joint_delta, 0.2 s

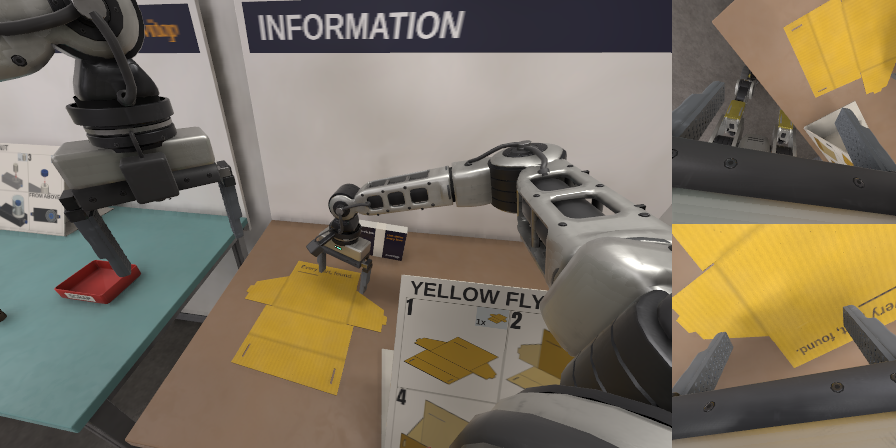R joints 90 55 -111 91 -88 68 -77, 464 -304 61, -1 5 -100, 93 37 1, 110. L joints 110 8 -83 84 -71 101 -101, 402 -28 332, 0 0 -100, 0 -100 0, 110. Torso joints 473. Base. Camera 113 -49 515, 69 -46 -56, -56 -83 0

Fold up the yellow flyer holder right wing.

R523484461490493483525500 B500500500
